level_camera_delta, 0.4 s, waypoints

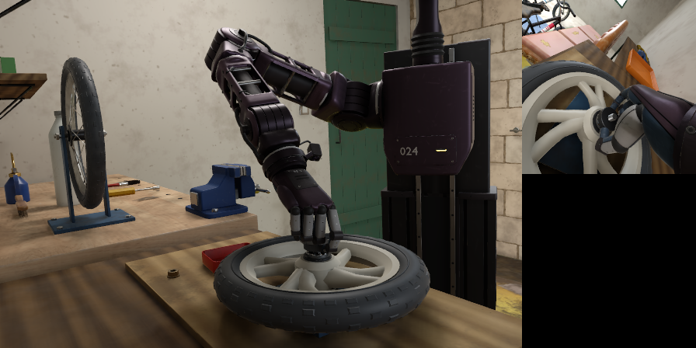R 66 185 569, 0 100 0, 45 0 -89, 18, tips 13 17 91, 15 59 91, 5 38 53, -9 36 47, -18 35 43. Base. Camera 278, -1 12 99, 100 6 0

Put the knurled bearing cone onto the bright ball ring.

R500501501500546500486t502508498i501491497m500500500r500499500l501499501 B500500500
